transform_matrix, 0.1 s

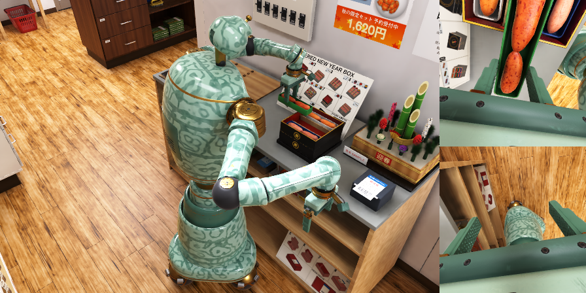R 165 -548 158, 1 0 -100, -94 -34 -1, 110. L 447 50 191, -1 1 -100, -96 -28 1, 45. Base. Camera -406 -1123 1112, 30 70 -65, 91 -42 -4
right matrix: 0.338 -0.941 0.010 0.165 -0.941 -0.338 0.000 -0.548 0.003 -0.009 -1.000 0.158; gripper: 0.110
left matrix: 0.277 -0.961 -0.012 0.447 -0.961 -0.277 0.014 0.050 -0.016 0.007 -1.000 0.191; gripper: 0.045
base: 0.000 0.000 0.000

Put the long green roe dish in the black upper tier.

right matrix: 0.338 -0.941 0.011 0.165 -0.941 -0.338 0.001 -0.548 0.003 -0.011 -1.000 0.159
left matrix: 0.269 -0.963 -0.006 0.460 -0.963 -0.269 -0.003 -0.004 0.001 0.006 -1.000 0.187; gripper: 0.037
